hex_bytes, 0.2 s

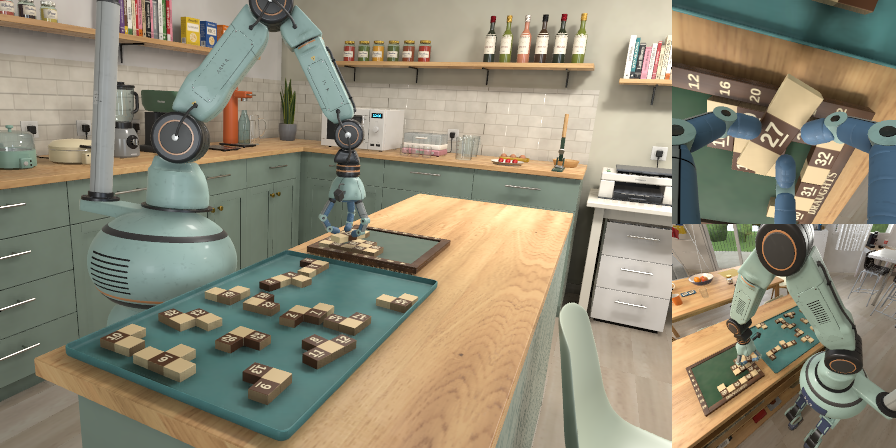R 40 332 1255, 1 100 -1, -71 2 70, 35, tips 0 -29 133, 20 13 132, -19 13 132. Base. Camera 1245, 1 24 97, 100 -5 0

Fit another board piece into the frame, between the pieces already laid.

6749688288007F9622DC0800800800800800800800800800800800800
